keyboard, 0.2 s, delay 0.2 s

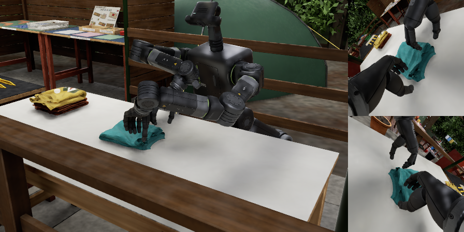R -42 526 1293, -9 99 -5, -89 -10 -45, 49, tips 15 15 125, 21 79 125, 4 79 125, -13 79 121, -28 81 109. L -117 531 1177, -3 100 6, 43 7 -90, 49, tips 14 -15 124, 21 -79 125, 4 -79 126, -13 -79 122, -27 -81 109. Base. Camera 600, 0 36 93, 100 -1 0

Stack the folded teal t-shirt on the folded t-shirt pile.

R> a4 f6 w4 e3 j1 z2 middle 0 2 0 ring 0 1 0 little 1 2 0 L> a1 f4 w5 e1 z2 thumb 1 0 0
